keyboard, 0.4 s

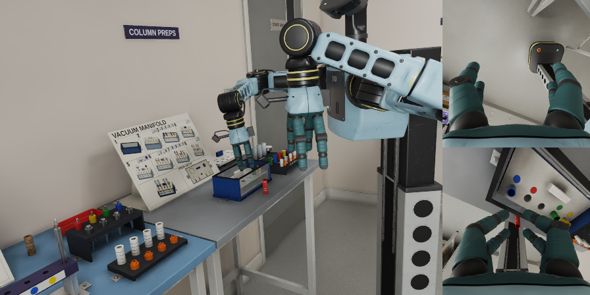R 55 336 1126, 17 99 -1, 8 0 100, 21, tips 19 -18 131, 19 18 131, -19 20 131, -19 -19 131. L 152 185 656, 0 100 0, 4 0 100, 112, tips 19 66 131, 19 -66 131, -19 -66 131, -19 66 131. Base. Camera 451, -2 23 97, 100 9 0

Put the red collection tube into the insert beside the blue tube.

R> d31 f3 s10 q44 x1 middle 0 -1 -1
